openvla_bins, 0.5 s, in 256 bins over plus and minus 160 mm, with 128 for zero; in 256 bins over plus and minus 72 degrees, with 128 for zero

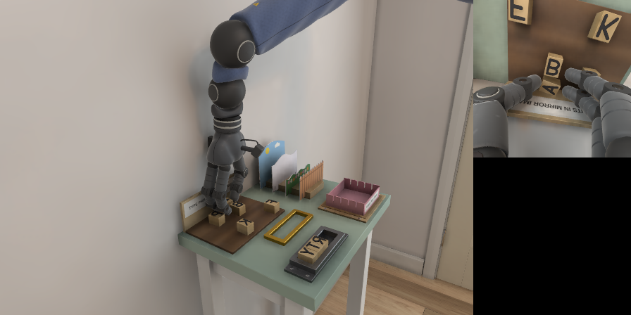R -20 101 799, 0 91 40, -51 35 -79, 34, tips 0 -28 176, 15 29 178, -15 28 178. Camera 409, -5 -93 -36

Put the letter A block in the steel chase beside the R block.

127 129 127 128 128 128 51 128 130 128 128 125 128 128 126 128
